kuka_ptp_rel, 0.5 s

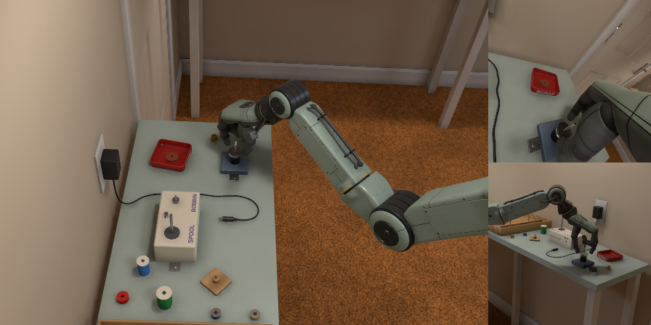R joints 20 31 84 1 -75 -2, 746 -214 67, 4 -2 -100, 95 -31 5, 22, tips 19 27 149, 20 85 150, 8 52 84, -13 48 75. Torso joints 597. Camera 303 714 1051, 29 -64 -71, -89 -45 5

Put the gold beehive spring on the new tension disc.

PTP_REL {A1 0.21, A2 3.82, A3 2.70, A4 0.19, A5 -6.64, A6 0.01}
GRIP(19.9)
SET_thumb({thumb_x -0.1, thumb_y 2.2, thumb_z 0.0})
SET_index({index_x 0.3, index_y -1.7, index_z 0.1})
SET_middle({middle_x 0.4, middle_y 0.6, middle_z 3.3})
SET_ring({ring_x 0.0, ring_y 0.0, ring_z 2.3})
